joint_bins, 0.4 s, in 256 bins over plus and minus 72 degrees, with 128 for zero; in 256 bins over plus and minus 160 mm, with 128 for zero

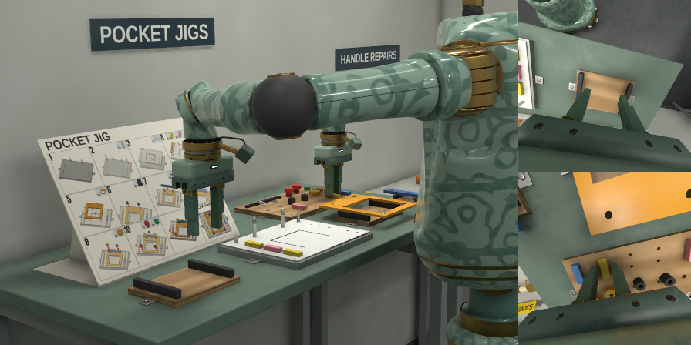R joints 82 74 -98 91 109 -82 62, 430 -479 38, 0 0 -100, 36 93 0, 25. L joints 91 50 -92 99 118 -103 61, 487 263 126, 0 0 -100, 35 94 0, 50. Torso joints 362. Base. Camera -39 1518 479, 31 -93 -19, -95 -32 -2

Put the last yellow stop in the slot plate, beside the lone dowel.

127 127 128 127 127 130 127 58 128 128 128 128 128 128 128 116 128 128 128 128
